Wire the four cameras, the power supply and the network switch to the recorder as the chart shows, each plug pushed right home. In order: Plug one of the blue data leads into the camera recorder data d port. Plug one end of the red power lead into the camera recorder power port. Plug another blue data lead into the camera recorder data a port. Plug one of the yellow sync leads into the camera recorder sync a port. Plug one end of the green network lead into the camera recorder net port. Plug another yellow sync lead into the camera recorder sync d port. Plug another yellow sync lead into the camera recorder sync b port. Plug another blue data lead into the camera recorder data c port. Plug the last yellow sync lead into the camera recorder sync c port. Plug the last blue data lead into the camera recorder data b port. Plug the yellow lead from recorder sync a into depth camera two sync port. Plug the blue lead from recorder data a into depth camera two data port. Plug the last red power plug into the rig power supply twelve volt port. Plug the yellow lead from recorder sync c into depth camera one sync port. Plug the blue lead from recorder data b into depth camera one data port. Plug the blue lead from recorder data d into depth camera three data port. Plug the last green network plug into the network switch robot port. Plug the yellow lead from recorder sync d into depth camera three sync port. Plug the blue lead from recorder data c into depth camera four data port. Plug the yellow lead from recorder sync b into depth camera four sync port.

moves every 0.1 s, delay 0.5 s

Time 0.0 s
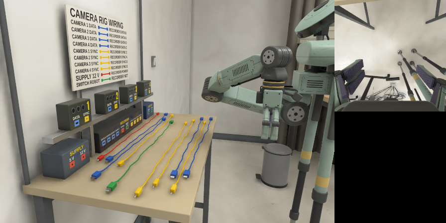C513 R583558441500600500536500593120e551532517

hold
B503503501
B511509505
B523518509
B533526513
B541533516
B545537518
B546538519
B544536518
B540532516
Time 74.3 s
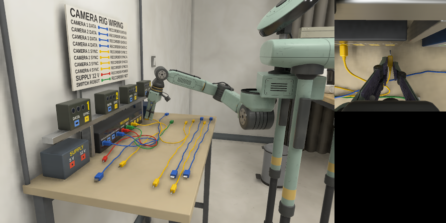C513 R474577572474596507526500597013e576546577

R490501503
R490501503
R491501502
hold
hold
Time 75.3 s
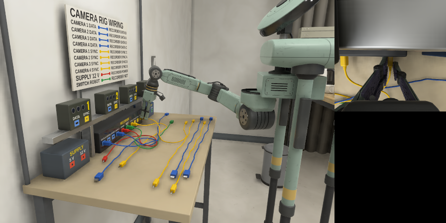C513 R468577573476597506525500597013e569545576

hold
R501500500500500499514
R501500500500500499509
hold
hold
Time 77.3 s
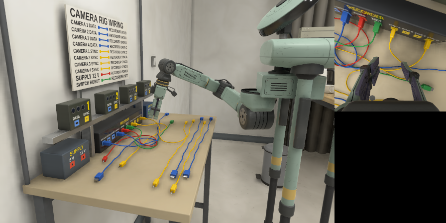C513 R482567541473596499493500600056e576542577

R501501444499484500500e468497488
R501501445499485500500e466496485
R501501445499484500500e466495483
R502501443499484500500
R502501444500484500500
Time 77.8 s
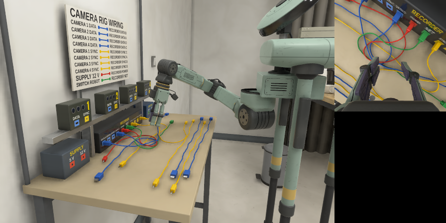C513 R483567511474596491463499593056e564541574

R501500445500484500500
R501500444499484500500e463494470
R501501444499484500500e466493469
R501501445499484500500e467494466
R502501445499484500500
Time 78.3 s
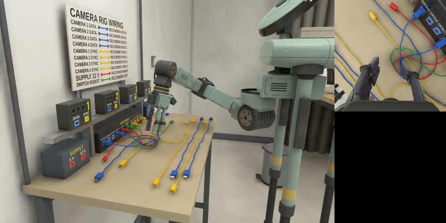C513 R484568481478596483438500579056e545538565

R503502445499484501500
R505504445499484501500
R509508448500485500500e475502461
R512512450500485500500e479502463
R512512460499487501500e485503471
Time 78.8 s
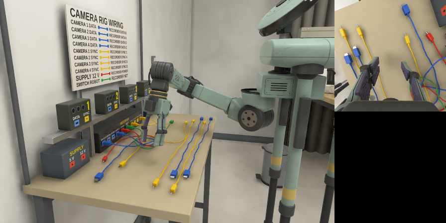C513 R485568451485596478418500557056e525534548

R510510474499491501500
R505505488499496500500
R502502496
hold
hold
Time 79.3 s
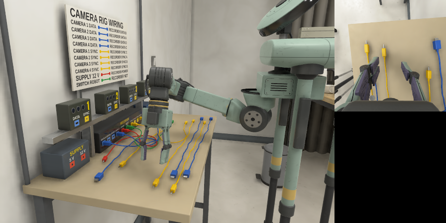C513 R490572422492596474405500531056e511535526

hold
R500507500500500500472
R500514500
R500517500
R501517500
R501516500
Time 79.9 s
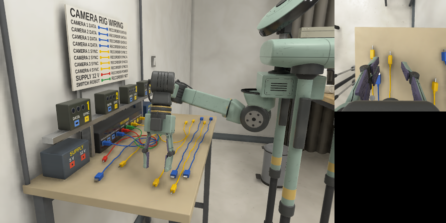C513 R492574417493596473403500526056e508536521

R500513500
R500507500e501500503
hold
hold
hold
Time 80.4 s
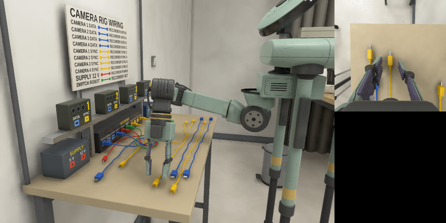C513 R492581417493596473403500526037e507540522

R499500500500500500472
hold
R500500500
hold
hold
hold
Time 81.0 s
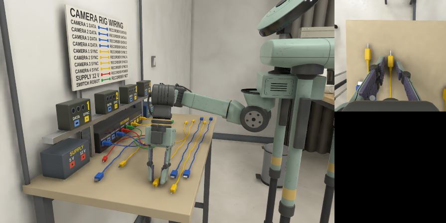C513 R492584417493596473403500526028e507541522

hold
hold
hold
hold
R499490501500501500500
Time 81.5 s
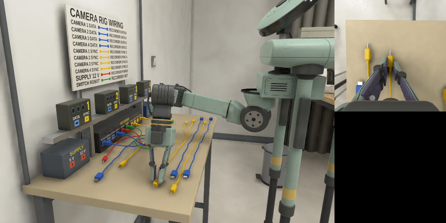C513 R492584417493596473403500526013e507541522

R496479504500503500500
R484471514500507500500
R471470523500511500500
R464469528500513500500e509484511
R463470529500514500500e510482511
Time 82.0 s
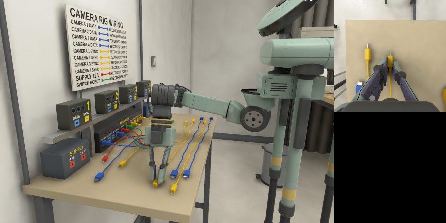C513 R492584417493596473403500526013e507541522

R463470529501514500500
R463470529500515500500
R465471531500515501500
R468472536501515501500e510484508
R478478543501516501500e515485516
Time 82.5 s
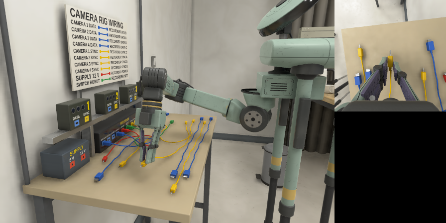C513 R481570426489596474408501539014e510535526

R488484550500517500500e520489525
R500492552500516500500
R508497554500515500500
R512500554500514500500e530502536
R513500555501514499500e532501534
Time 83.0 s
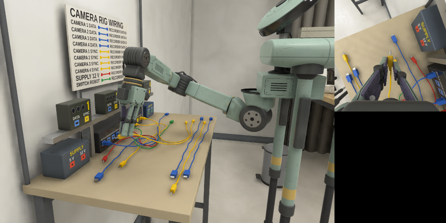C513 R463554443483596478422500562013e515527530

R513500555501514499500e533502531
R513500554500514499500e534503529
R513500554500514499500e534503526
R513500553501514500500e533504523
R513501553501513500500e533505521
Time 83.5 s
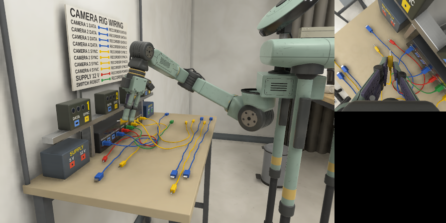C513 R462550471477596483443500582013e528525547

R513500554500513499500e533503518
R513500554500514499500
R512502553501515500500
R509509550501515500500
R505515546500514500500e524508510
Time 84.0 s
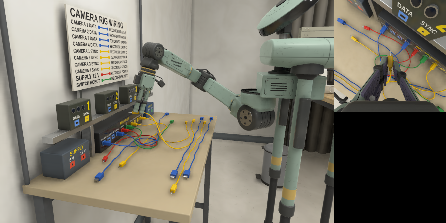C513 R469550500473596490467500594013e547527562

R500520538500512500500
R497524531501511500500
R494527523501510500500
R492529520500510500500
R491531519500510500500e503511503
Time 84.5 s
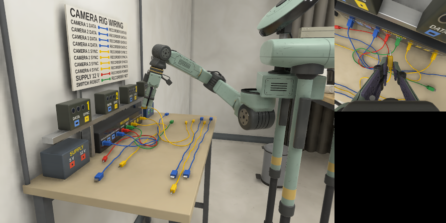C513 R476552528472596498492500600013e563531571

R491530517500509500500
R493527515500508500500
R494521513500506500500
R497512508501504500500
R499504502
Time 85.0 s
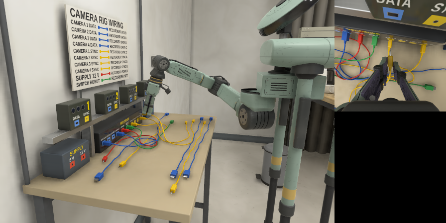C513 R474565544473596503513500599013e569538574

hold
hold
hold
hold
hold
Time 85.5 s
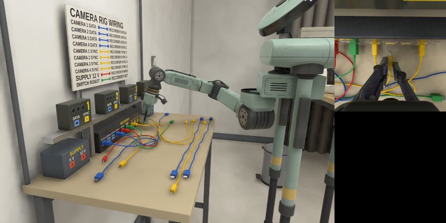C513 R470578552474596507526500597013e569543575

R496500501500499500500
R493500502
R492500502
R493500502
R493500503500500500500
R492500502
R491500502
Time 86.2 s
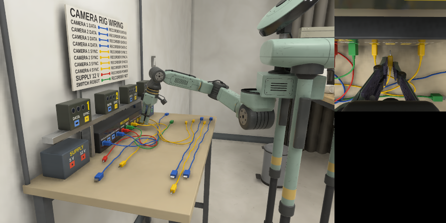C513 R469577552473596507526500597013e568543575

R490499502e493495497
R490500503
R490500503
R491500502
hold
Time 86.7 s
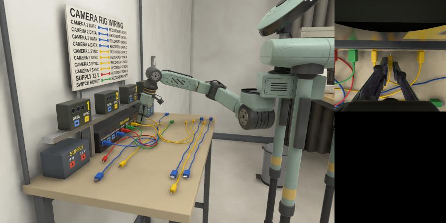C513 R466578553474596507525500597013e565543574

hold
R498500501
R501500500
hold
hold
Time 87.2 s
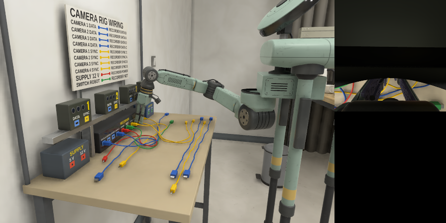C513 R463577554476597506525500597013e562541573

R500500500500500500514
R500500500500500500509
hold
hold
R501498500
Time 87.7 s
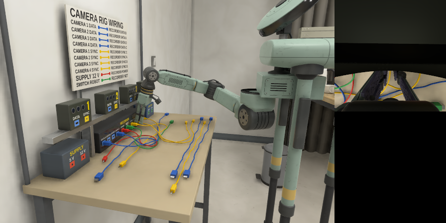C513 R463578554474596507525500597013e563542573

R504490499
R509482495500499500534
R517478484500494500500
R524480471500489500500e512492502
R526487462500485500500e513496503
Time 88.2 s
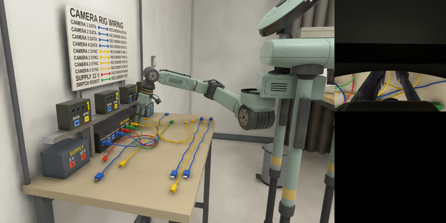C513 R463577554474596507525500597022e563542573

R526494456500482500500e508500502
R524498452499481499500e505502502
R521499451499481499500
R517500449500481499500
R514501447500481500500
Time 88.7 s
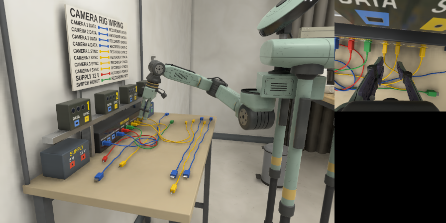C513 R471568545473596504515500599038e567539574

R512501445499481500500e480500494
R511501445499481499500e476498492
R511501447499481499500e474497490
R511501446499480500500e472498488
R511501446499480500500e470498486
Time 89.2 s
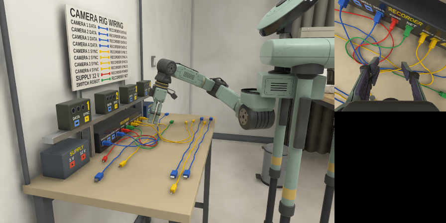C513 R482567519473596495480499598056e567539574

R511501446500481500500
R511501446500482500500
R511501448499482500500
R511501448499481500500e466496475
R511502448499481500500e467494472
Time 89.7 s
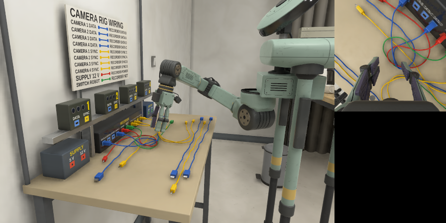C513 R489568490477596486447500585056e554538570

R513503448499481500500e467497469
R514505448499481500500e468499468
R516509450499481500500
R518512454499482500500
R516512465500486500500
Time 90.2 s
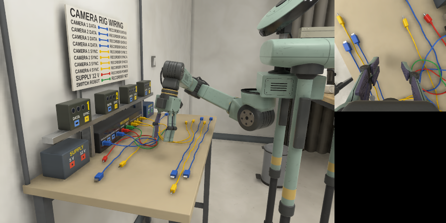C513 R495568462483596479421499562056e535536558

R512509475500490500500
R506505487499495500500
hold
hold
hold
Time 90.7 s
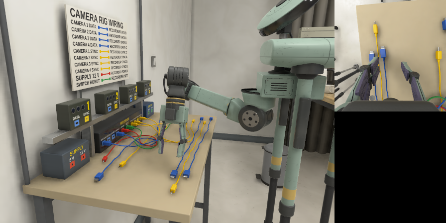C513 R503573436491596474405500532056e519535541

hold
R499507501500500500471
R499514501
R499517501e501505503
R500517500
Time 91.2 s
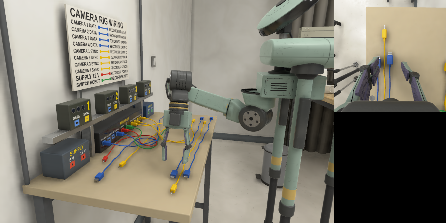C513 R506574431493596473403500526056e515537535

R500515500
R500513500
hold
R501503500500500500496
hold
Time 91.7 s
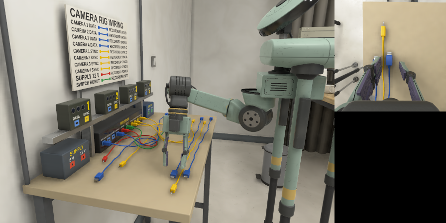C513 R505580431493596473403500526041e515539536

R502503500500500500474
hold
hold
hold
hold
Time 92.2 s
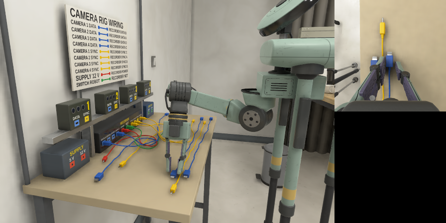C513 R506584431493596473403500525024e515541537

hold
hold
hold
R499493501501501501500
R497483503501503501500
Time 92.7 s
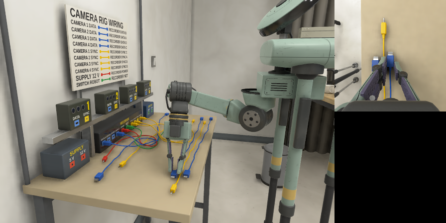C513 R506584431494596473403501526017e515541537

R488475507500509500500
R479473513500515500500e509482507
R474474516500518500500e510480507
R473475517500519500500e510482507
R474478518500518500500e510485507
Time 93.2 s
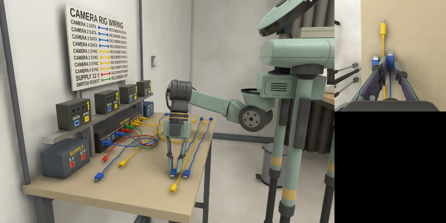C513 R506582431493596473404500527017e515540536

R475481521500519500500
R477484524500519501500
R478487526500519501500
R480491530500518500500
R482494532500518500500e515493513
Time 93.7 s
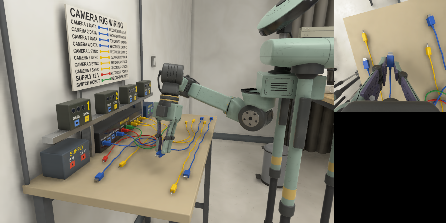C513 R494568439486596476415500553017e519532539

R483497534501518500500e516493514
R484499536501518500500e516495514
R484500537500519500500e517497515
R484501537500519500500e516497513
R484503535501518500500e514497511
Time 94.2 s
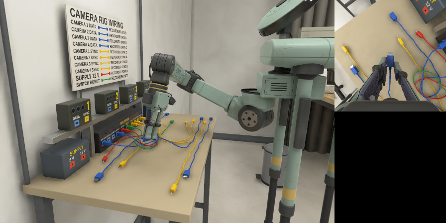C513 R482561453479596482438501579017e525527544

R484505534501518500500
R483508531500518500500
R481512528500518500500
R480516524500518500500
R480520521501518501500
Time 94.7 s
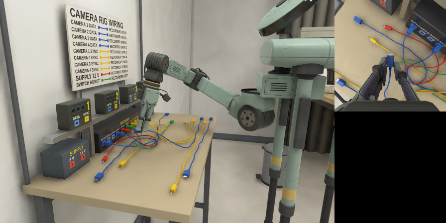C513 R473561472474596491469500595017e534525552

R480523517501517501500e496502498
R480524515500516501500e494504497
R483519512500513500500e494504497
R488515508500509500500
R494507504500505501500
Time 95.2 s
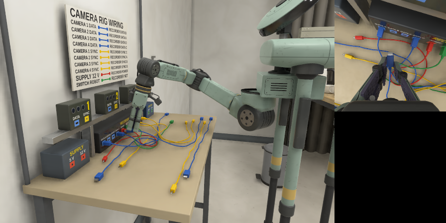C513 R463567487473596500502501600017e537525555

hold
hold
hold
hold
hold
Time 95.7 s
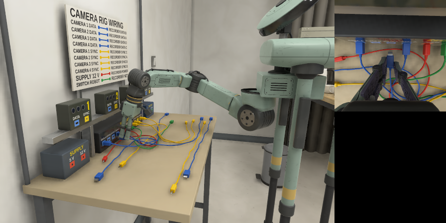C513 R455577494474596507525500597017e534528554

hold
R495499501500500499500
R491498502500500498500
R490499503
R490499503
R491500502
R492500502
R493500502
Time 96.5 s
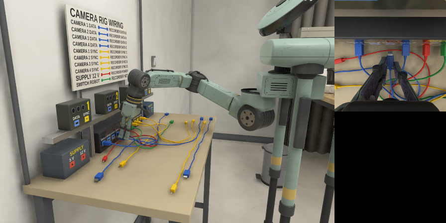C513 R454577494473596507526500597017e534528554

R493500502
R492500502
R491501503
R492501502
hold
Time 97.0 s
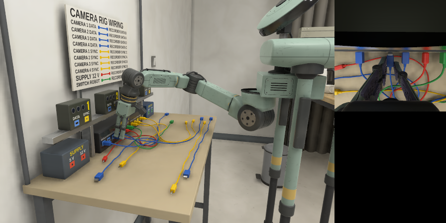C513 R449577495475597507526500597017e531529552

hold
R498501501
R501501500e505497503
hold
R501500500
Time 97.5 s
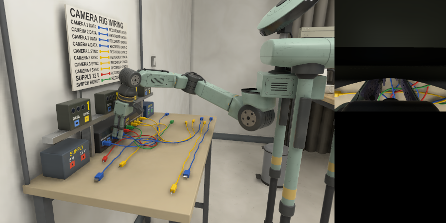C513 R447577496476597507526500597017e530529550

hold
hold
R501500500500500499514
R501500500500500499509
hold
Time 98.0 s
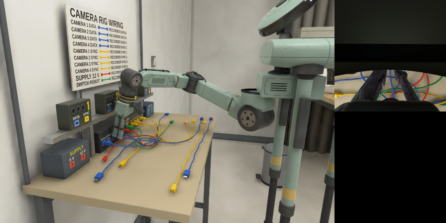C513 R447577496474596507526500597017e531528551

hold
R502495499
R506485498
R516479502500503501530
R530479508500508500500
R540484515500513500500e529484516
R545491520500517500500e535485519
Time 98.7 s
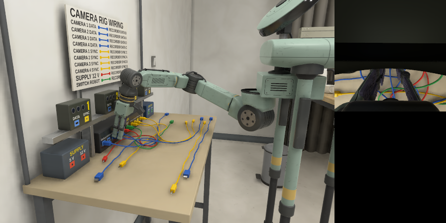C513 R448577496475597507526500597026e530528551

R548496525500519499500e539488520
R546498527500519499500e539492519
R543499530500519499500e540494518
R543501534500520499500e543496517
R541502536500520499500e544498515
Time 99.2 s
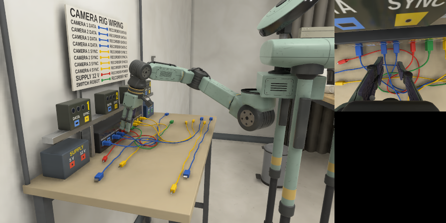C513 R459568499475596509536500593039e538523555

R540502537500519499500e545500513
R540501539500519499500e547500511
R540501539500519499500
R540502539500520499500
R538502538500520499500
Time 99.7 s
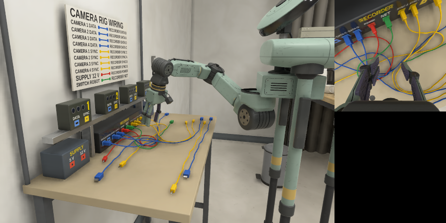C513 R483567514479596518566501575056e561519565

R539502538500520499500e548503500
R539501537501519499500e547502497
R540502538501519499500e547504495
R539502537500519499500e544506494
R539503537500519499500e543507492
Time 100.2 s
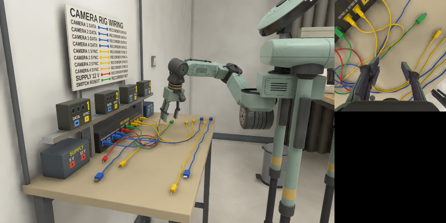C513 R504567534486596523588501548056e586520571

R539504535501519500500e541507489
R541508534501519500500e541509487
R542511530500519499500e537510487
R537512524500516499500e532509487
R528511518501512500500
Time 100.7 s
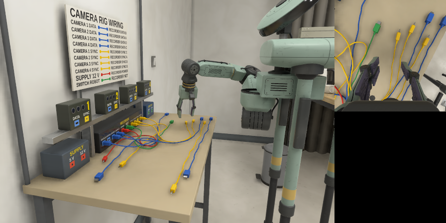C513 R525568554496596526599500514056e611523570

R517507511501508500500
R508503505
R502501501500501499500
hold
hold
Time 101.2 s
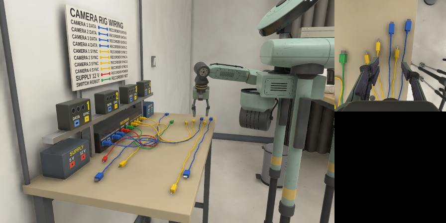C513 R547573571505596526598500480056e632528563

hold
R499506499500500500463
R499513499
R500517500
R500517500500501500500
